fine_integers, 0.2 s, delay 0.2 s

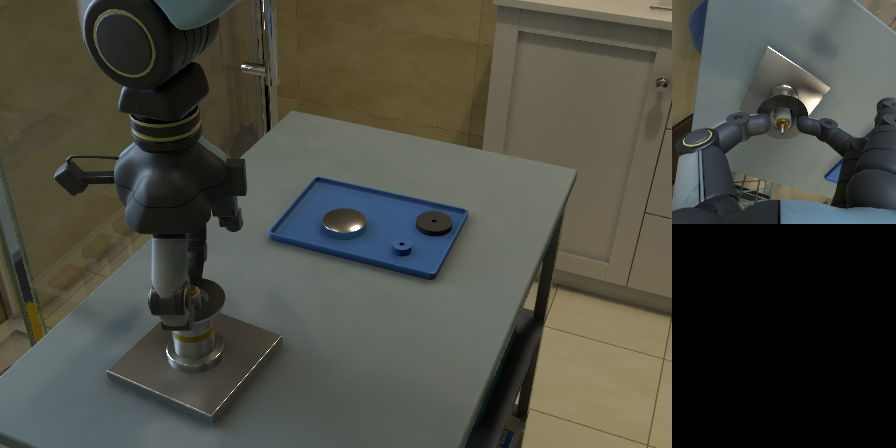R 754 262 939, 0 0 -100, 52 -86 0, 32, tips 0 -29 157, 30 120 161, 0 26 160, -30 119 162. Camera 289 726 1462, 44 -70 -57, -85 -53 0
75426,26209,93933,30240,8422,4,3183,0,-2887,15733,3034,11986,16094,0,2626,15984,-3034,11896,16207

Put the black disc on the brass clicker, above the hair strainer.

75468,26238,96978,30241,8424,9,3356,0,-2983,15742,3034,12450,15716,0,2697,15986,-3034,12439,15708
